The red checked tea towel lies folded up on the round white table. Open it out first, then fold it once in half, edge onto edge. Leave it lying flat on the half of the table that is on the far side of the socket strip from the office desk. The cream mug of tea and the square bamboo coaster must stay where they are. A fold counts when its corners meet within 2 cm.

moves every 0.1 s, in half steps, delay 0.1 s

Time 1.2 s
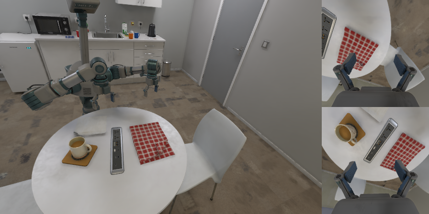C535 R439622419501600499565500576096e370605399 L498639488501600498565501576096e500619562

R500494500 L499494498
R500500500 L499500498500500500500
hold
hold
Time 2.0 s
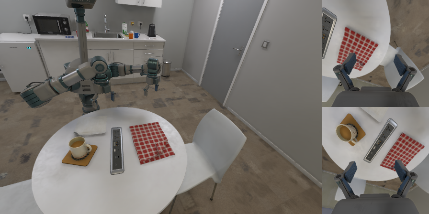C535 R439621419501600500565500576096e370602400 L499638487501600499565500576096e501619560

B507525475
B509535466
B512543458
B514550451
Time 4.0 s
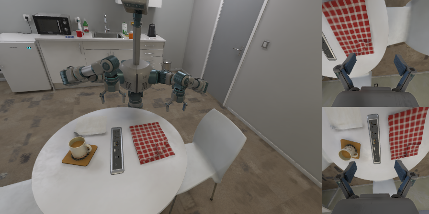C535 R450621425500600500598500518096e382603453 L539638441500600499598500519096e584618496

hold
hold
hold
hold
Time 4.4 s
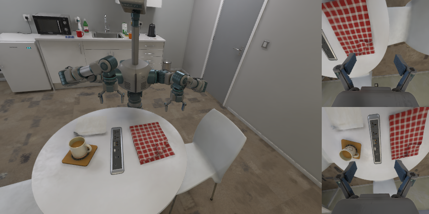C535 R448621425500600500598500518096e382602453 L538638441500600499598500519096e584618497

hold
hold
hold
hold
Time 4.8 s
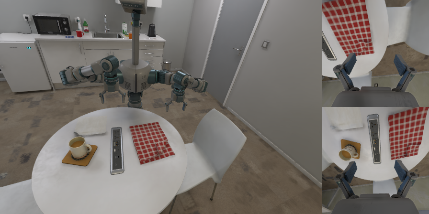C535 R449621425500600500598500518096e383602453 L539638442500600499598500519096e585619497

R498510494500498500496e500500500 L487510490500498500496e492496491
R500524484499496498488e498496501 L474526475499496498488e484492484
R501540473499496498500e495494504 L459544458499496498500e474484475
R500548466497494500490e494492505 L448554447497494500491e467478467
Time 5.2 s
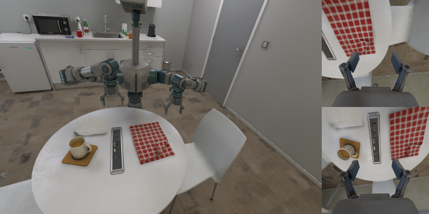C535 R450625422500600499598500520084e382602453 L535643438500600499598500521084e584618496

R499554462496492498500e498496501 L444560443496492498500e458492460
R499554462496492498490e502508496 L444562443496492498490e452514452
R499556462496492498500e507522489 L442564441496492501500e446526449
R500558460497492500490e511530485 L443566438496492501490
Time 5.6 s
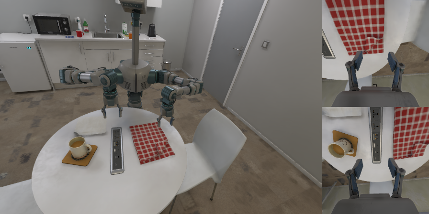C535 R450637414501600497597500526067e381601454 L523657425501600498597499526067e575616488

R502556462497494500500 L442566441494494500500
R503556463496494498490 L442564441494494500490
R503554463496492498500 L442562441496492498500
R503556463496492498492 L444562443496492498492
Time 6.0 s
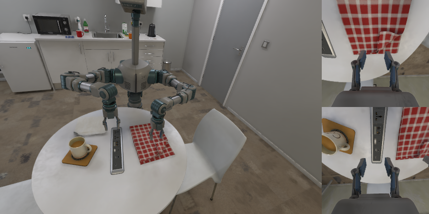C535 R450651405501600496595500531049e383607451 L510671411502600496595500531049e562622478

R503552463496492498500 L445560444494494500500
R503546469497494500497 L453554451494494500497
R500532479497496500500 L466538466
R501520489 L478522480497496500500
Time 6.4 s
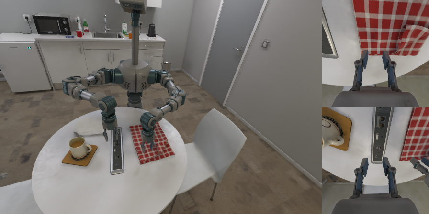C535 R451662396502600494593500536039e386614449 L499684399503600495593499536039e545629470

R502506496499498498500 L491510492
hold
R503496503
hold
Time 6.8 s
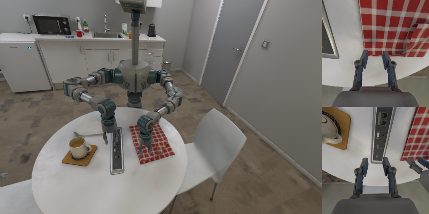C535 R451664395503600494593500537039e386615448 L497687397503600494593499537039e540631468

L500496503
hold
R501494504
R502492506
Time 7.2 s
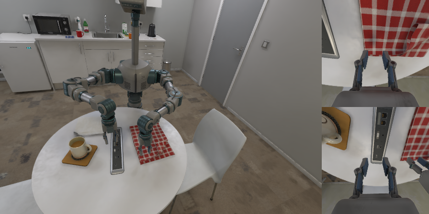C535 R451664395503600494593500537039e386615448 L497687397503600494593500537039e540631468

hold
hold
R503496503
hold
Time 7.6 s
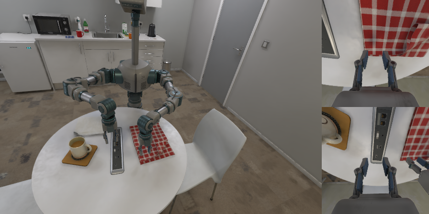C535 R451664395503600494593500537039e386615448 L497687397503600494593500537039e540631468

L501500504
L500510506498500501500
L496520508
L496522508e494510500
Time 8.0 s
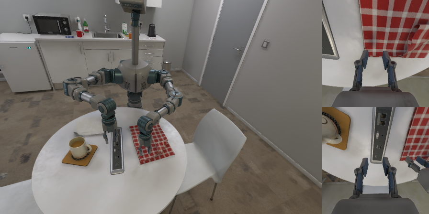C535 R451664396503600494593500537039e386615448 L497689398502600493593500537039e540632469

L498516507
hold
L500500506
hold
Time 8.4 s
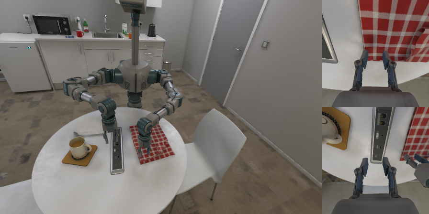C535 R451664396503600494593500537039e386615448 L496692398503600493593500537039e541633469

hold
hold
L503496503
L504494505
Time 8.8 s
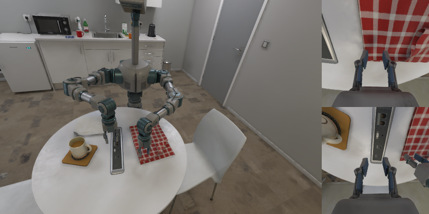C535 R451664396503600494593500537039e386615448 L496692399502600493593500537039e541633469

hold
L502494506
hold
hold
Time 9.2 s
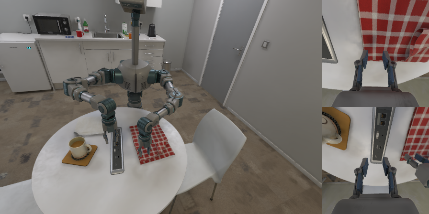C535 R451664396503600494593500537039e386615448 L496691399502600493593500537039e542633469

hold
L501498502
L501502502
L501506504
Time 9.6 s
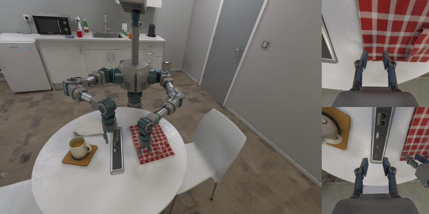C535 R451664396503600494593500537039e386615448 L496692399502600493593500537039e542633469

L501508504
L503508503
L501508502
L500508503
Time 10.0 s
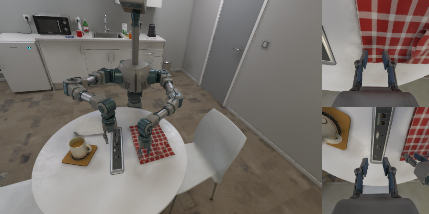C535 R451664396503600494593500537039e386615448 L496694399502600493593500537039e541634469

L501508504
L503508503
L503508503
L503496503
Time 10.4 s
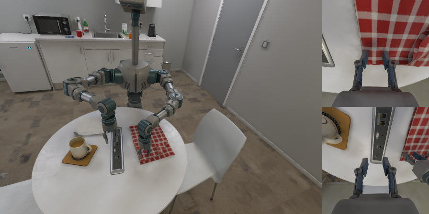C535 R451664396503600494593500537039e386615448 L496696399502600493593500537039e541636469

L503496503
hold
hold
hold
